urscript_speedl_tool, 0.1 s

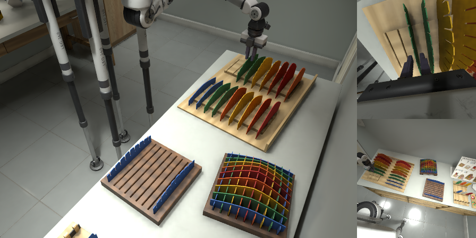R 350 713 1176, 0 100 0, 79 0 -61, 18. Base. Camera 1631, 0 69 72, 100 -1 0

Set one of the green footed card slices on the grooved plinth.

speedl(in_tool([-0.001, 0.000, 0.003, 0.00, 0.00, 0.05]), a=5)
rq_move(213)
set_base([0.000, 0.000, 0.00])
